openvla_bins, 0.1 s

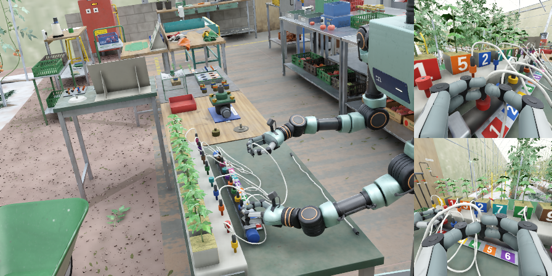R 167 51 1546, -82 43 -38, -52 -28 81, 2, tips 0 -11 129, 12 5 131, -12 9 131. L 123 235 1354, -81 -6 58, 56 -36 75, 1, tips 0 11 129, 12 -4 131, -12 -10 131. Base. Camera 843, -12 -91 -40

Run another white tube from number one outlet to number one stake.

128 128 128 128 128 128 0 128 128 128 128 128 128 128 128 128 128 128 128 128 128 128 0 128 128 128 128 128 128 128 128 128 128 128 128
